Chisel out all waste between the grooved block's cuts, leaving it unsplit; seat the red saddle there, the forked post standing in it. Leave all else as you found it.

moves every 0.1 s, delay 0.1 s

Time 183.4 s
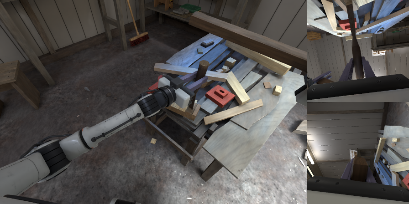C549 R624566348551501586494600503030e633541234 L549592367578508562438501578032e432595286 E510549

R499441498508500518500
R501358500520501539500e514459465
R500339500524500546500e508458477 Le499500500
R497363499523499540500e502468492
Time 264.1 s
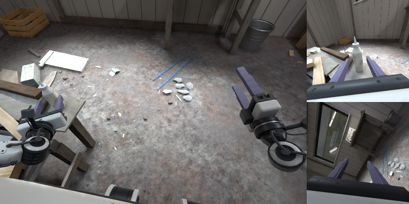C551 R574586346495500600528596502075e630548242 L394619348464528589593499538068e367551263 E510552

L522495481494491493500
L525496487493490490500
L525496490492489489500
L524497491491488490500
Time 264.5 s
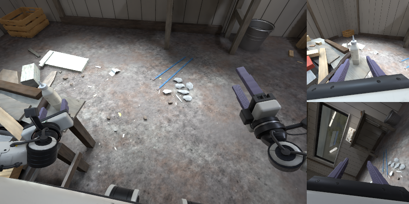C551 R574586347495500600528596502075e630548242 L403616341457540581587492549068e369553264 E510552

L525498491491488490500e514516521
L525499491492489489500
L524500490492489489500
L522504489491488489500
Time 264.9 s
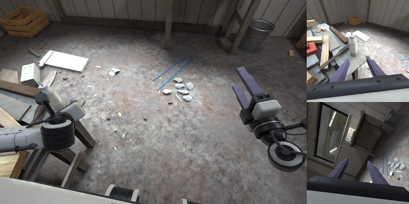C551 R574586346495500600528596502075e630548242 L414616336452557567575487565068e374560272 E510552

L520508490491488489500
L516513489491489490500
L515517488491489490500
L514520487491488489500
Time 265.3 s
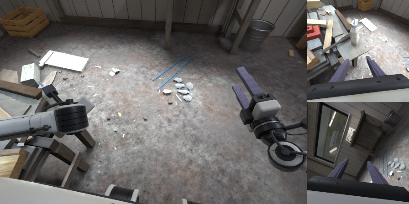C551 R574586347495500600528596502075e630548242 L422620331453573549560486579068e381567278 E510552

L514521487492488489500
L513522487492489489500
L512523487491489489500
L509530484491489489500
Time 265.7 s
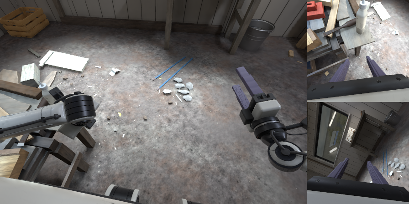C551 R574586346495500600528596502075e630548242 L428629326458585531543489589068e385572280 E510552

L505538482492489489500
L499544482493490490500
L495547482493491492500
L493548482494492492500
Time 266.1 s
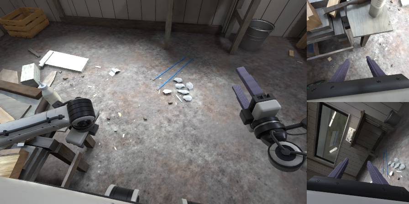C551 R574586346495500600528596502075e630548242 L429646318468594514527495596068e385575275 E510552

L493544483495493492500
L496527489497496495500
hold
L500500499
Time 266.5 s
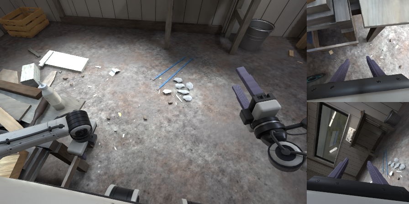C551 R574586346495500600528596502075e630548242 L427661312475597505518499598068e382577269 E510552

L499499500500500500500
L500500499500498500500
L501500496500492498500
L502500492501486497500
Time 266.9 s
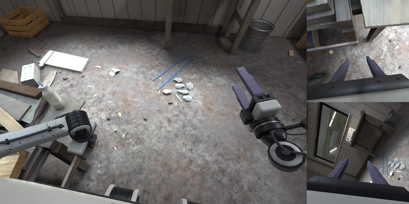C551 R574586346495500600528596502075e630548242 L427661312476597505516499599068e382577269 E510552

L502500490502483496500
L503500490502482496500
L503500490502482496500
L503500490501482496500
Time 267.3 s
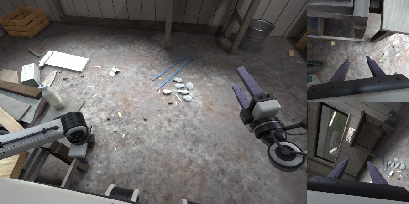C551 R574586346495500600528596502075e630548242 L428661308480598502493497600068e381576266 E510552

L503499490501482496500
L503500490502482495500
L503500490502482495500
L502500491502482496500
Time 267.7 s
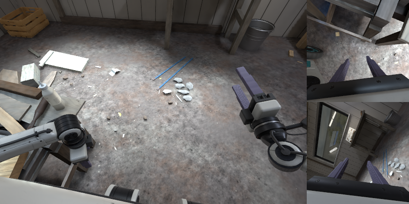C551 R574586346495500600528596502075e630548242 L429661303487599499463496593068e378575263 E510552

L502500491501482496500
L503500490501482496500
L503500490502482496500
L503500490502482496500
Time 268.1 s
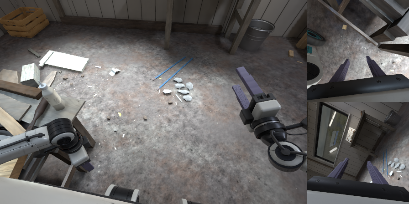C551 R574586346495500600528596502075e630548242 L430661299493600499439497579068e376574258 E510552

L502499491501482497500
L502499491501482497500
L502500490501482498500
L502500490501482498500
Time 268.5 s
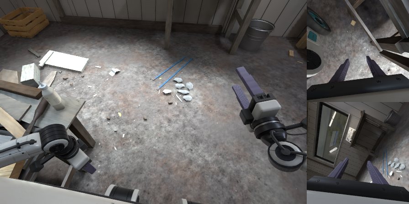C551 R574586346495500600528596502075e630548242 L431661295498600500419499559068e373571254 E510552

L503500490500482499500
L502500491500482499494
L502500491500482499500
L501499490500482500500e498498495
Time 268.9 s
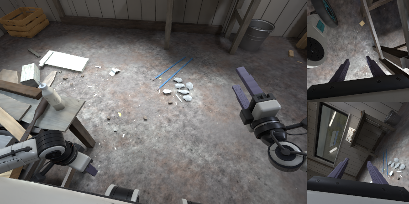C551 R574586346495500600528596502075e630548242 L432661291500600501406500535068e372571251 E510552

L502500490500482500500
L502500490500481500500
L502500490500481500500
L501500491500482500500
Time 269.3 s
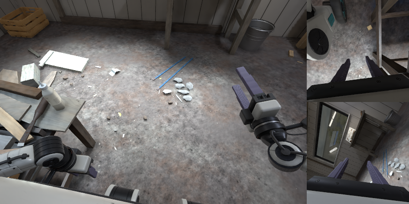C551 R574586346495500600528596502075e630548242 L433660287500600501401500511062e372571248 E510552

L501500490500482500500
L501499490500482500500
L501499490500482500500
L502500490500481500500
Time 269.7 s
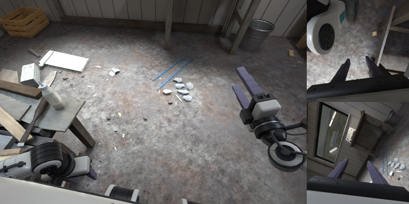C551 R574586346495500600528596502075e630548242 L433660282500600501402500479062e372572244 E510552

L502500490500481500500
L501500491500483500500
L501500495500490500500
L501500498
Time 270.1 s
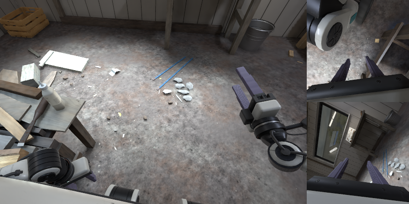C551 R574586347495500600528596502075e630548242 L434660278500600501411500455062e372573240 E510552

hold
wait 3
L500500501
hold
hold
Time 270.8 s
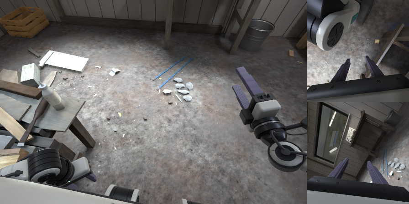C551 R574586346495500600528596502075e630548242 L434660278500600501411500454062e373573239 E510552

hold
B504500499
B512500494
B525500487
B537499480
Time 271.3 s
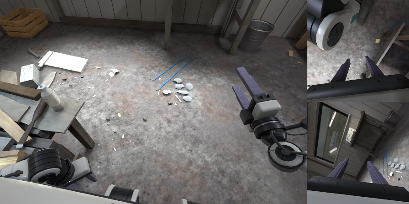C551 R574586347495500600528596502075e630548242 L434660278500600501411500454062e373573239 E510552

B548499475
R501500500 L500500501 B556499471
B561498468
B563498466
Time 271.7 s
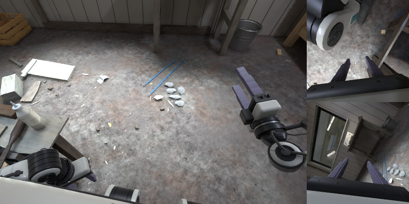C551 R574586346495500600528596502075e630548241 L434660278500600501411500454062e373573239 E510552

B562498467
B558498469
B552498472
B544499476
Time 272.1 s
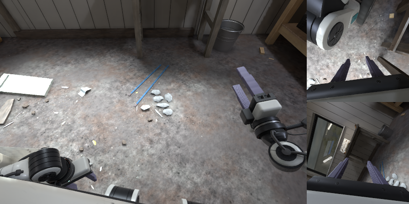C551 R574586346495500600528596502075e631548243 L434660278500600501411500454062e374573244 E510552

B533500482
R499500500 B521500489
hold
B501500504
